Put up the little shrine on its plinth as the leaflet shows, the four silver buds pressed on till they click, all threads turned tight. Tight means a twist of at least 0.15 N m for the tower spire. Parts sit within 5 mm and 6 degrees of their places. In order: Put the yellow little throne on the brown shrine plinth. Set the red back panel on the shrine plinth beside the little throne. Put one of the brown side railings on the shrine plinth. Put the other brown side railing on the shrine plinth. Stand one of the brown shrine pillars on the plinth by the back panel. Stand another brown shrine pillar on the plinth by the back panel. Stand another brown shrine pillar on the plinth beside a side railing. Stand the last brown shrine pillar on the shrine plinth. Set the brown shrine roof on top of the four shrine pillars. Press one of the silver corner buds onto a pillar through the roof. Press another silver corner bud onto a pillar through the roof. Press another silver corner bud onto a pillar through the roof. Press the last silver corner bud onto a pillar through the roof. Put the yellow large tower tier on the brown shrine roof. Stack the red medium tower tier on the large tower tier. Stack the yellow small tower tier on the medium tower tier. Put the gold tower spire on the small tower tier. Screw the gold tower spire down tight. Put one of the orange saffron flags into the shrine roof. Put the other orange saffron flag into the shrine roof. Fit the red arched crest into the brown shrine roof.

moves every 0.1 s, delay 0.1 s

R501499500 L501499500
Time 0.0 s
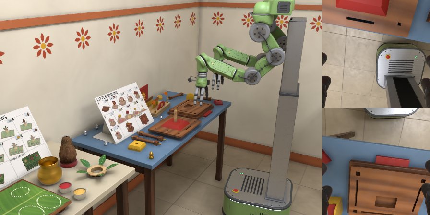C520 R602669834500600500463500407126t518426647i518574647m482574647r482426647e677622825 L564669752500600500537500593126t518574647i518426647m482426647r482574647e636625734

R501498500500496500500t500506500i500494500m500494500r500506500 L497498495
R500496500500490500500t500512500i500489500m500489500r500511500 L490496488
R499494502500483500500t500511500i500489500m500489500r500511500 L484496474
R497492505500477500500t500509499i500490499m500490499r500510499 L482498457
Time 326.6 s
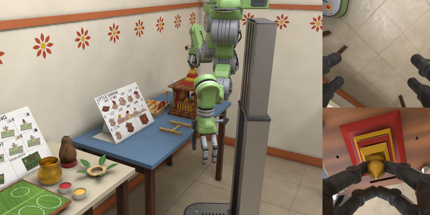C520 R560635840500600500567500574014t518485646i518516646m482505642r482495642e568601768 L542645526500600500524500403092t519554647i518446647m482446646r482554647e564604597

R503499504500471501500t500499500m500501500
R503499505500458500500t500499500i500502500m500501500r500499500
R503499507500448500500t500498500i500502500m500502500r500498500
R502499508500444500500i500502500
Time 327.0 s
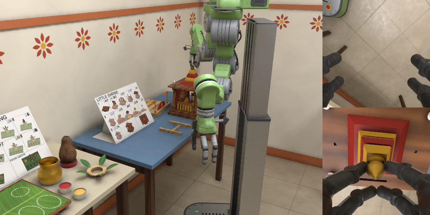C520 R560635841500600500531500595019t518483647i518517646m482507643r482493643e569599769 L542645527500600500524499403092t519554647i518446647m482446646r482554647e564604597

R500499508500443500500
R497499508500444500500t500499499i500500499
R496499506500444500500t500500499i500499500m500505501r500495501
R495499505500444501500m500507502r500493502
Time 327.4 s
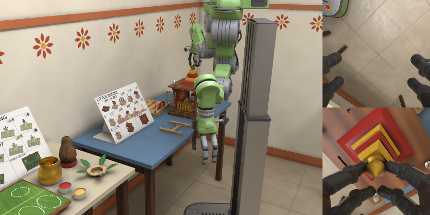C520 R560635845500600500449501586022t518481647i518519646m482509643r482491643e568594772 L542644527500600500524500403092t519554647i518446647m482446646r482554647e564604597

R493499504500444501500i500500501m500508503r500492503
R492499502501443500500
R492499500501443500500r500496501
R492499498500444500500t500500501m500502501r500498501
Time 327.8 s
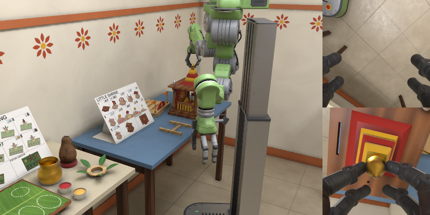C520 R557635847500600500402500518022t518481646i518519647m482516646r482483646e567590773 L542644527500600500524499403092t519554647i518446647m482446646r482554647e564604597

R492499497500444500500
R493500495500444500500
R495500493500444500500m500501500
R496499492500443500500
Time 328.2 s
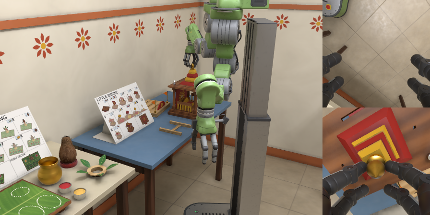C520 R553635846500600500422500437022t518481647i518519647m482518647r482481647e565587772 L542644527500600500524499403092t519554647i518446647m482446646r482554647e564604597

R497499491500443500500
R499499491500444500500
R501499491500444500500
R502499491500443500500
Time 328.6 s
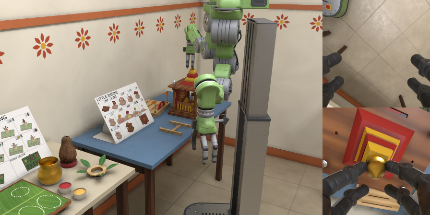C520 R552635843501600500496500400022t518481647i518519647m482519646r482481647e565585768 L542645527500600499524499403092t519554647i518446647m482446646r482554647e564604597

R504499491500443500500
R506499492499443500500
R507500494499443500500
R508500496500444500500e504496496
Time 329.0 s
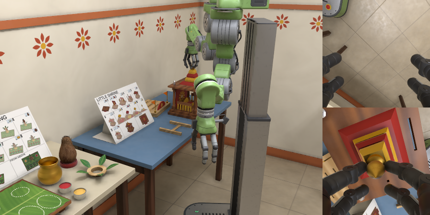C520 R553635839500600500574500432022t518481647i518519647m482519646r482481647e566582764 L542645527500600499524499403092t519554647i518446647m482446646r482554647e564604597

R509499497500444500500e504500496
R509499499500443500500e504500499
R509499500500447500500
R506500500500467500500
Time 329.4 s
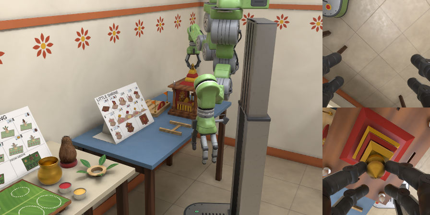C520 R557635838500600500599500511022t518481647i518519647m482519646r482481647e568581762 L542645527500600500524500403092t519554647i518446647m482446646r482554647e564604597

hold
hold
hold
hold
hold
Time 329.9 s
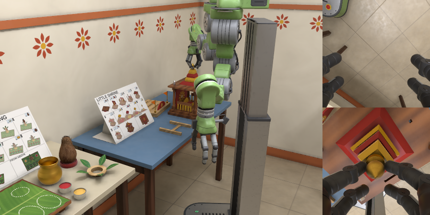C520 R558635839500600500592500539022t518481647i518519647m482519646r482481647e568580762 L542645527500600500524499403092t519554647i518446647m482446646r482554647e564604597

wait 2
R501498499t500506500i500494500m500495500r500505500
hold
Rt500501500i500494500m500495500r500506500
Ri500499499m500495500r500506500
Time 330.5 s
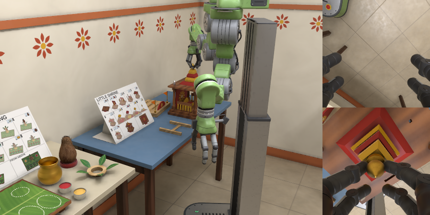C520 R558635838500600500592500539017t518483648i518517648m482515647r482485647e568580762 L542645527500600500524499403092t519554647i518446647m482446646r482554647e564604597

Rt500504498i500496498m500499499r500502499
Rt500516494i500482492m500486493r500515493
Rt500526489i500468484m500473485r500527484
Rt500531483i500460475m500467479r500533478
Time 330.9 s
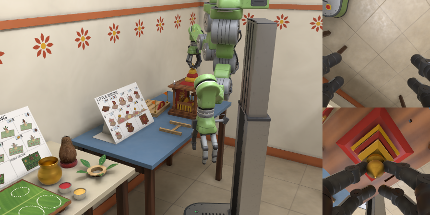C520 R558635838500600500592500539015t518484647i518515647m482507643r482494644e568580762 L542644527500600500524499403092t519554647i518446647m482446646r482554647e564604597

R501498500500501500500t500529484m500472482r500528481
R500498499500502500500
R499498499500510501500i500461476m500473483r500527482
R498498499500522501500t501528485i500461477
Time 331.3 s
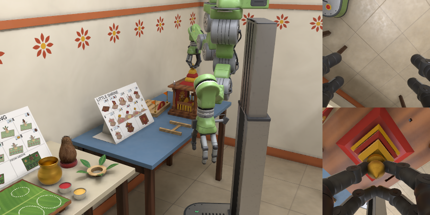C520 R558635838501600500593499536013t518486647i518515647m482505643r482496643e568580762 L542644527500600500524499403092t519554647i518446647m482446646r482554647e564604597

R496498499500536500500
R493498499500548500500
R492499501501554500500t500527485i500462477m500474484r500526483
R493500503501556500500
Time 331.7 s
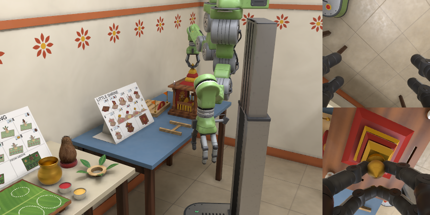C520 R555635838501600500597499478013t519486647i518515647m482505643r482495643e567582763 L542644527500600500524499403092t519554647i518446647m482446646r482554647e564604597

R494501504500557501500
R495502505500557501500
R497503507501556500500
R498503508501556500500
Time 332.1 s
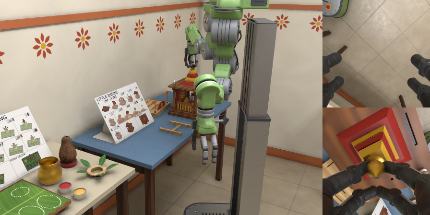C520 R552635841500600500547500412013t518486647i518515646m482505643r482495643e566586766 L542645526500600500524500403092t519554647i518446647m482446646r482554647e564604597

R500502508500557500500
R502502508500557501500
R504502508501557501500
R506502507501557500500
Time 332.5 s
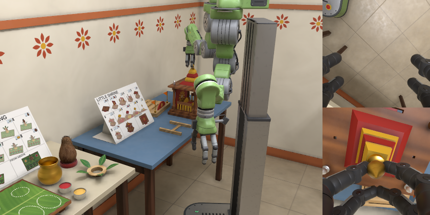C520 R552636844500600500464500407013t518486647i518515646m482505643r482495643e565589770 L542645526500600500524500403092t519554647i518446647m482446646r482554647e564604597

R507502505500556500500
R508502504500556500500t500528485i500461477m500473483r500527482
R509502503500557500500
R510502501500557499500
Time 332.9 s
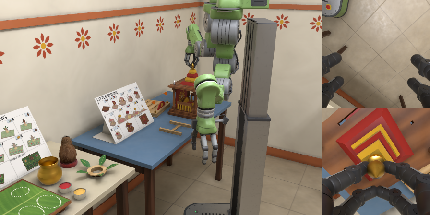C520 R555636847500600499406499466013t518486647i518515646m482505643r482495643e566592773 L542645527500600500524500403092t519554647i518446647m482446646r482554647e564604597

R508502499500544499500
R504502499501521499500
hold
hold
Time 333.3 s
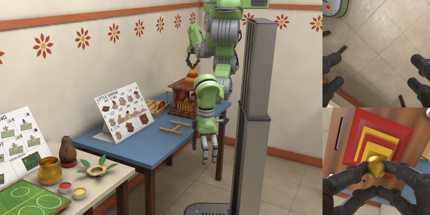C520 R557636847500600500401500517013t518486647i518515646m482505643r482495643e567595774 L542645526500600500524500403092t519554647i518446647m482446646r482554647e564604597

hold
R503502499500511500500
R504502498500524500500
R505502498499528499500
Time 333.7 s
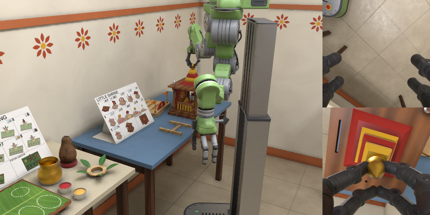C520 R558636847499600500404499528013t518486647i518515646m482505643r482495643e567595774 L542645526500600500524500403092t519554647i518446647m482446646r482554647e564604597

R505502498499528499500
R504502497500529499500
R504502496500527499500
R503502497500516500500
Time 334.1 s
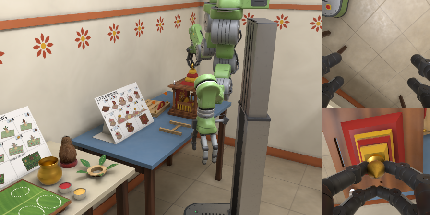C520 R559636846500600500425500566013t518486647i518515646m482505643r482495643e568597774 L542645526500600500524500403092t519554647i518446647m482446646r482554647e564604597

hold
R501502500499501499500
hold
hold
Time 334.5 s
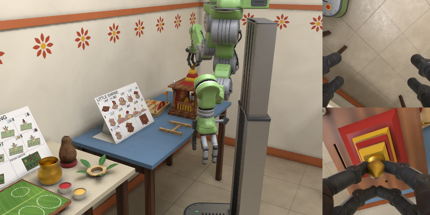C520 R560636846499600500432499573013t518486647i518515646m482505643r482495643e568598773 L542645526500600500524500403092t519554647i518446647m482446646r482554647e564604597

R502502497500515500500
R503502495500531500500
R503502494499537499500
R503502494499535499500
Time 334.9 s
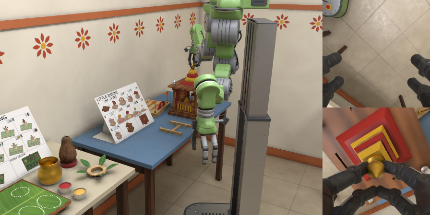C520 R560636845499600501456499590013t518486647i518515646m482505643r482495643e568599773 L542645526500600500524500403092t519554647i518446647m482446646r482554647e564604597

R502502496499522500500
R501502498499508500500
hold
hold
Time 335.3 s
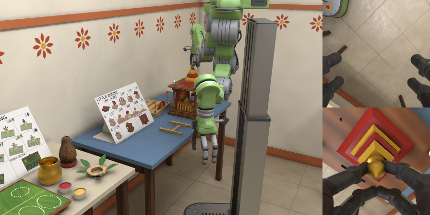C520 R561636844499600501481499598013t518486647i518515646m482505643r482495643e569601772 L542645526500600500524500403092t519554647i518446647m482446646r482554647e564604597

R501502498499508499500
R501502497499515499500
R501502498499511499500
hold
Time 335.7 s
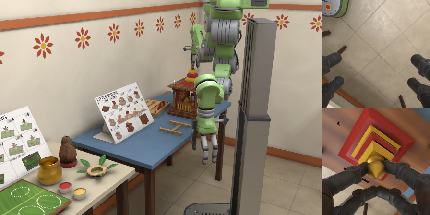C520 R561636843500600501493499600013t517486647i518515647m482505643r482495643e569601772 L542645526500600500524500403092t519554647i518446647m482446646r482554647e564604597

hold
R501501499t501521490i500470485m500480489r500521488e500495499
R501500499t500507497i500489496m500493497r500508497e500495500
R501500499t500499500i500501500m500501500r500499500e500496500
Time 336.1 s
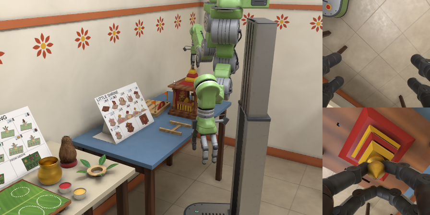C520 R561636843500600501494499600014t517485647i518515647m482505643r482495643e569601771 L542644527500600500524500403092t519554647i518446647m482446646r482554647e564604597

Rt500499500
Rt500499500i500502500m500501500r500499500
Rt500498500i500502500m500501500r500498500
Rt501495500i500505500m500507501r500493501
Rt501488500i500512500m500515502r500484502
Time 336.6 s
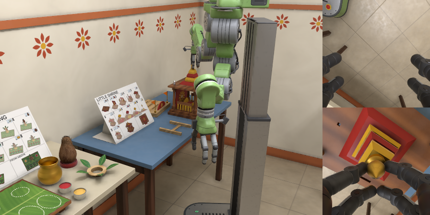C520 R561636843500600500495500600020t517482647i518518647m482508644r482492644e569600771 L542645527500600500524500403092t519554647i518446647m482446646r482554647e564604597

Rm500516502r500483502
Rt501494500i500506500m500513502r500487502
Rt500499500r500493501
R501497499m500504501
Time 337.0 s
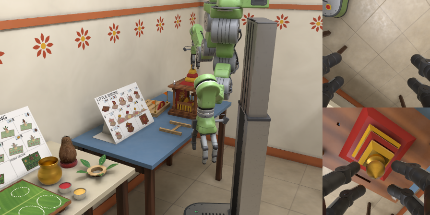C520 R561636843500600500495500600041t518471647i518528647m482524646r482475646e569600771 L542644527500600500524499403092t519554647i518446647m482446646r482554647e564604597

R501488499r500498500
R501477499
R500470499
R501468499
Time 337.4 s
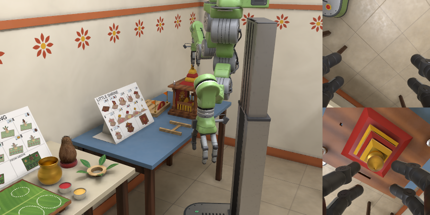C520 R561629843500600500495500600040t518472647i518528647m482527647r482473647e569596772 L542644527500600499524499403092t519554647i518446647m482446646r482554647e564604597

R501479499
hold
R500500499
hold
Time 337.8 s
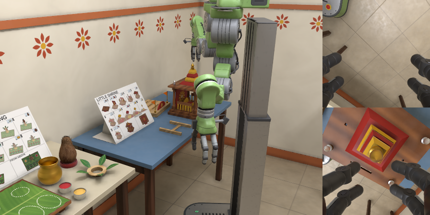C520 R561622843500600500495500600040t518472647i518528647m482527647r482473647e569587772 L542645526500600500524500403092t519554647i518446647m482446646r482554647e564604597

L500498500t500498500i500503500m500503500r500498500
L497488499500497500500t500493500i500508500m500509500r500492500
L491476499500494500500t500489500i500512500m500513500r500488500
L478467503500492500500i500512500m500513500r500488500
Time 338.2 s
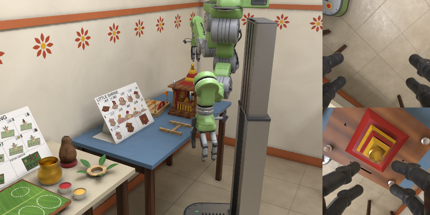C520 R561622843500600500495500600040t518472647i518528647m482527647r482473647e568587772 L540641527500600499527499404083t519549647i518450647m482451646r482550647e564602596

L465464509501490500500t500494500i500512500m500513500r500488500
L456471517501490500500t500496500i500512500m500512500r500488500e487477499
L453481523500491501500t500495500i500512500m500512500r500488500e487488502
L460491522500493501500t500493500i500512500m500512500r500488500e489497503
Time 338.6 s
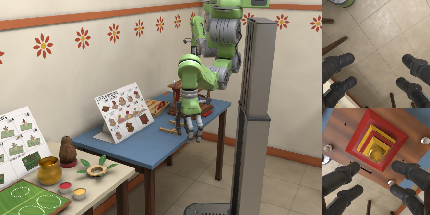C520 R561622843500600500495500600040t518472647i518528647m482527647r482473647e568588772 L524627532501600499540499408060t519541647i518465647m482466646r482535647e560591595

L472497518501495501500t500488500i500512500m500512500r500488500
L486500509t500488500i500512500m500512500r500488500
L497501502t500487500i500510500m500505500r500493500
Lt500487500i500505500m500505500r500494500
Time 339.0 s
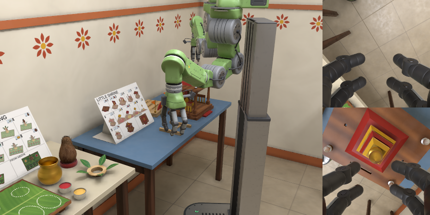C520 R561622843500600500495500600040t518472647i518528647m482527647r482473647e568587772 L514626539500600499546499411033t519528647i518479647m482480647r482521647e556590597

Lt500498499i500503499m500503499r500496499
Lt500494497i500511496m500513496r500487496
Lt500498500i500502500m500501500r500498500
Lt500491499i500508498m500507498r500492498 B501498496
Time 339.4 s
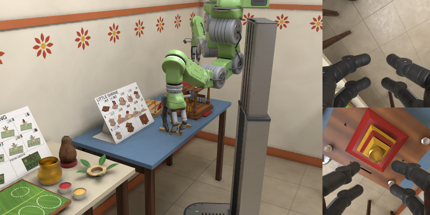C520 R561622843500600500495500600040t518472647i518528647m482527647r482473647e568587772 L514626538500600500545500411016t519519645i518487645m482488645r482513645e556590597

Lt500488497i500513495m500511495r500488495 B503496489
Lt500500501i500496501m500497501r500504501 B506493480
Li500492503m500493503 B508490472
B510488464
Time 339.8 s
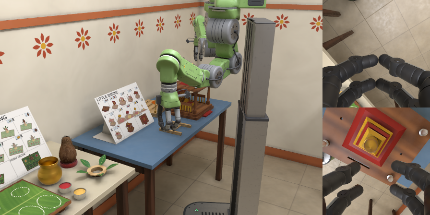C520 R567622846500600500499500600040t518472647i518528647m482527647r482473647e571588774 L507626544500600500541500409005t519512645i518491644m482490644r482509644e553590599

B511485457
B513482450
B514480444
B516478438
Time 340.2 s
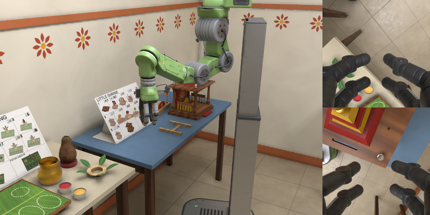C520 R587622855500600500513500599040t518472647i518528647m482527647r482473647e580588783 L486626564500600500529500404016t519516647i518484647m482485646r482516646e541590612

B517476432
B518475428
B519473424
B520472422
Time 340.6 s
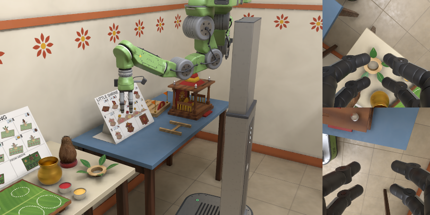C520 R620622863500600500533500594040t518472647i518528647m482527647r482473647e598587793 L461626600500600500508500400016t519516647i518484647m482484646r482516646e524590634

B521471419
B521471418
B520471418
B520471418
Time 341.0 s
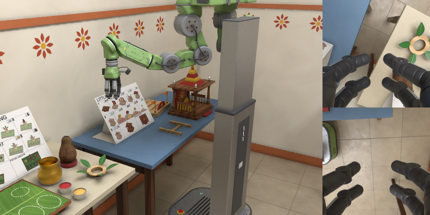C520 R660622864500600500555500583040t518472647i518528647m482527647r482473647e621587802 L441626648500600500483500401016t519516647i518484647m482484646r482516646e511590665

B520471420
B520472421
B519473424
B518474428
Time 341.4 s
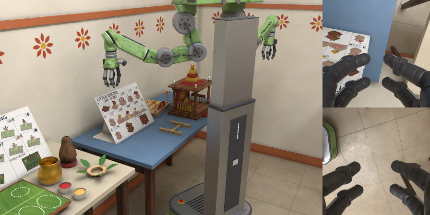C520 R699622855500600500574500567040t518472647i518528647m482527647r482473647e646587804 L434626698500600500460500408016t519516647i518484647m482484646r482516646e506590698

L500500498 B518476432
B516478437
B515480443
B513482450
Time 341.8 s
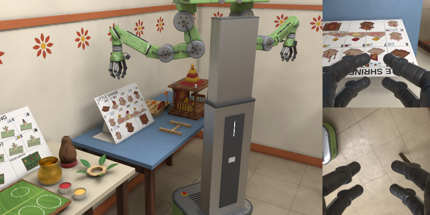C520 R729622841500600500586500551040t518472647i518528647m482527647r482473647e667587801 L437626740500600500442500418016t519516647i518484647m482484646r482516646e508590726

B511485456
B509488463
B508491472
B506493480
